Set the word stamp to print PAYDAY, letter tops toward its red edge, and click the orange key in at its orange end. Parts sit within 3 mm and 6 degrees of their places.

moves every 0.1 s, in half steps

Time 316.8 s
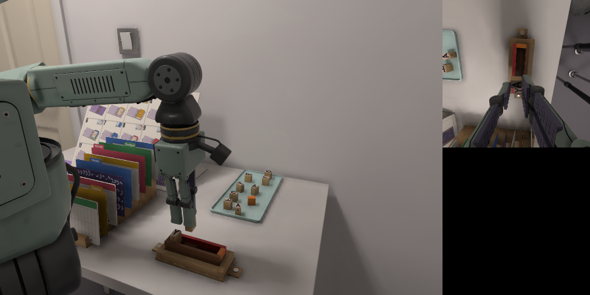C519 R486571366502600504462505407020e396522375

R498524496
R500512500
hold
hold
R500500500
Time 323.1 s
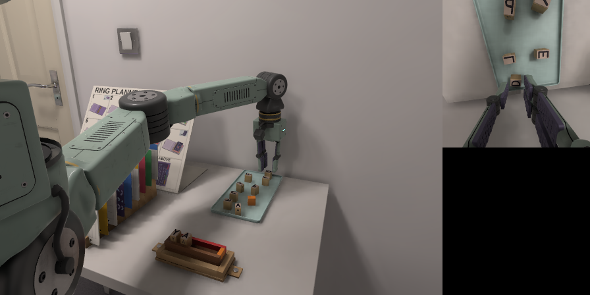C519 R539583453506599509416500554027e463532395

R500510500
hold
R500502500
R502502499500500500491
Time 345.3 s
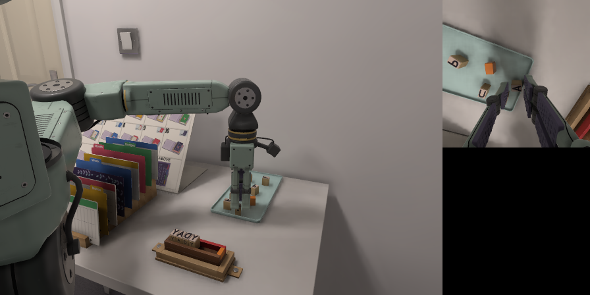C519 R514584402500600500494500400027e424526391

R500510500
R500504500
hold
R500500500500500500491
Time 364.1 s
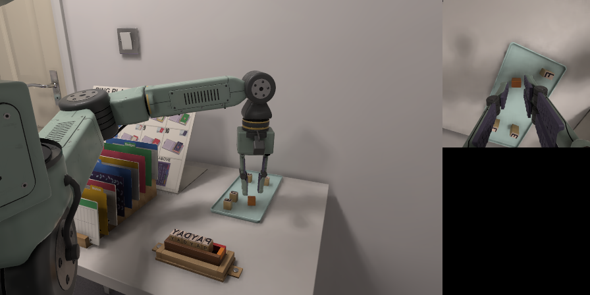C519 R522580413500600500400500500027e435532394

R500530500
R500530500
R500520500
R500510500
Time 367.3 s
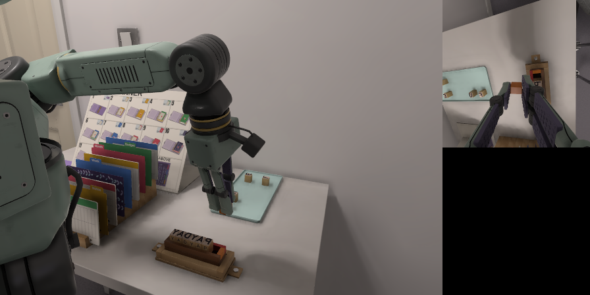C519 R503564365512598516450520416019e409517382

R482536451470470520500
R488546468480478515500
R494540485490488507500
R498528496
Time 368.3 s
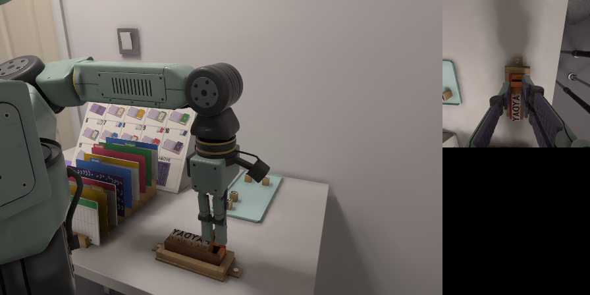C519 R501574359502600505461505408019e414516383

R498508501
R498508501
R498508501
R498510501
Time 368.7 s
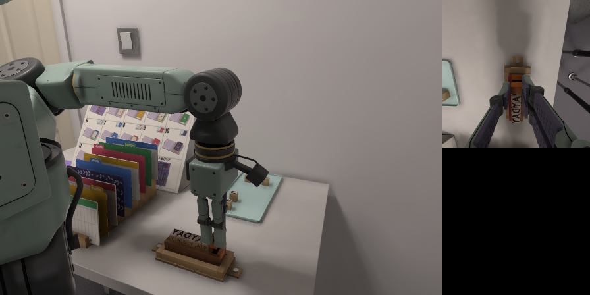C519 R500576359502600505461505408019e413517384

R500510500
R500510500
R500510500
R500510500
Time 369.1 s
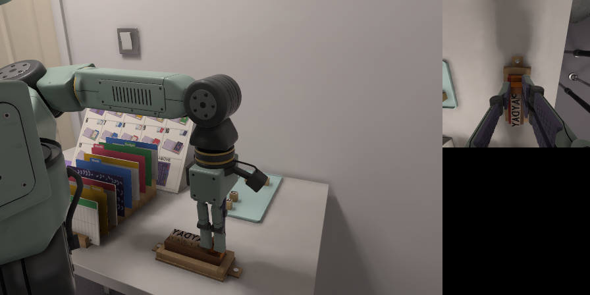C519 R500578359502600505461505408019e413518384

R500510500498500501500
R500510500
R501510502496500502500
R501510502494500501500
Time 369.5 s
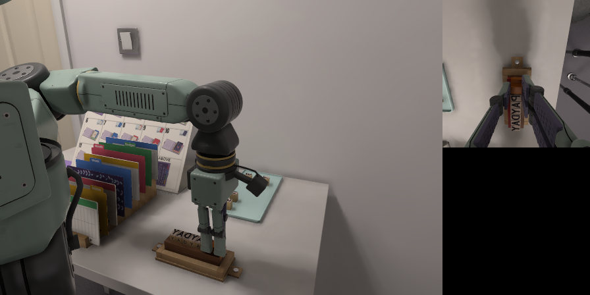C519 R500580359501600502461502408019e414519384

hold
hold
R500502500
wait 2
R500506500
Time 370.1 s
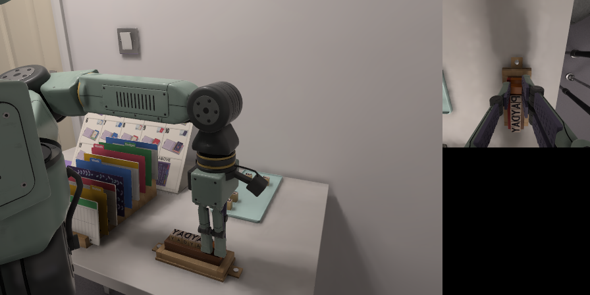C519 R500581359501600501461501408019e413520385

R500512500
R500516500
R500518500
R500520500
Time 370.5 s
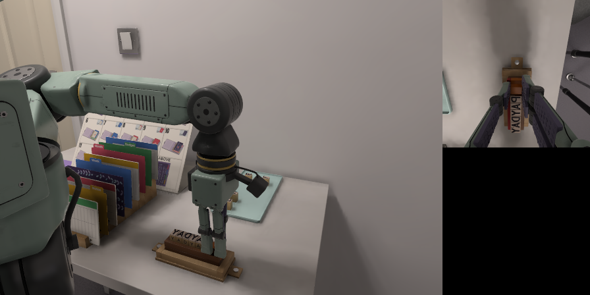C519 R500581359501600501461502408019e414520385

hold
hold
hold
R500510500
R500504500
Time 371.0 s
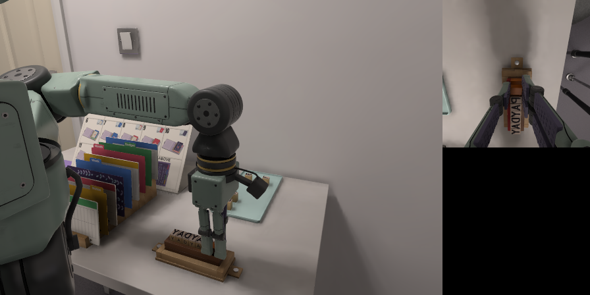C519 R500581359501600501461501408019e414520385

R500500500
R500496500
R500494500
hold
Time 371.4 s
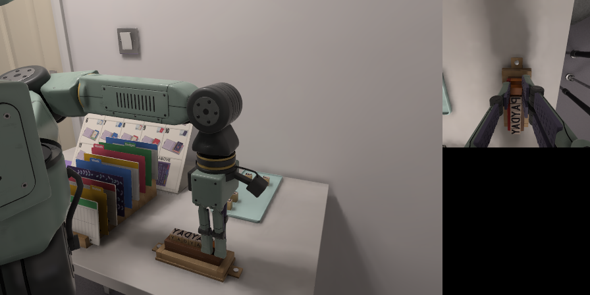C519 R500581359501600501461501408019e413520385

hold
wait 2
R500504500
R500506500
hold
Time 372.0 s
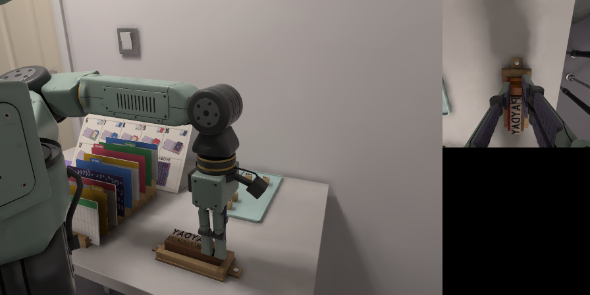C519 R500581359501600501461501408019e413520385

R500500500500500500513
hold
hold
hold
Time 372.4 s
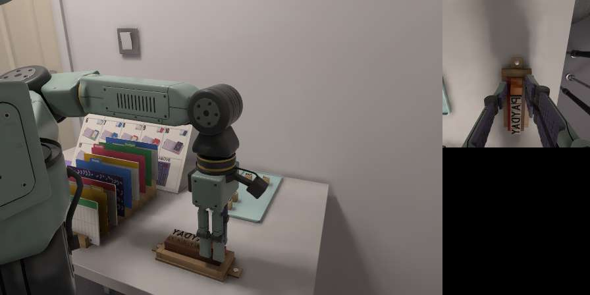C519 R500581359501600501461501408032e414520385

R500498500
R500486500
R498466501
R500442500504500498500
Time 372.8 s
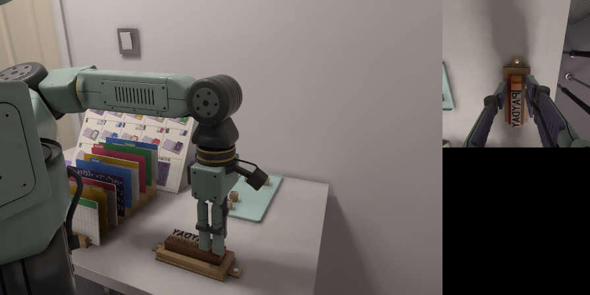C519 R500576359501600501461502408032e413519384

R503420501508500494500
R501408502511500490500
R501404502513500486500
R501420502515500486500
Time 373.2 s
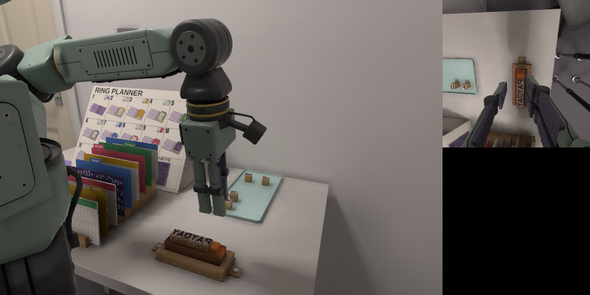C519 R501556359510599511461514409032e410512380

R501442502515500486500
R501484502512500489500
R502514499509500491500
R502518499
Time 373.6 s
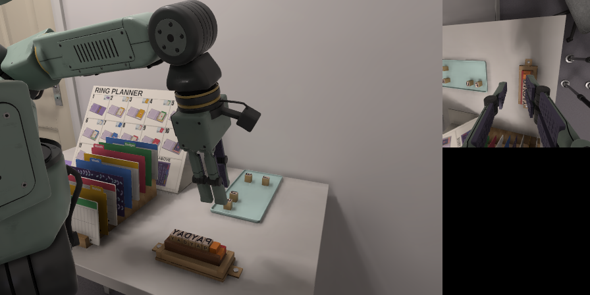C519 R501554359518597518463524410032e406511377

hold
hold
hold
hold
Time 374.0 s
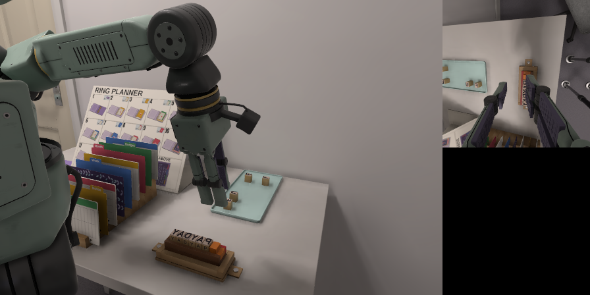C519 R501554359518597518463524410032e406512377

hold
hold
hold
hold
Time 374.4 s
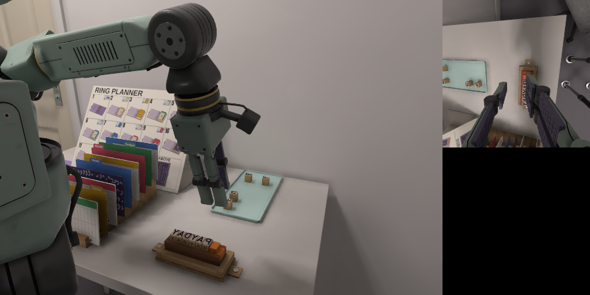C519 R501554359518597518463524410032e406512377

done
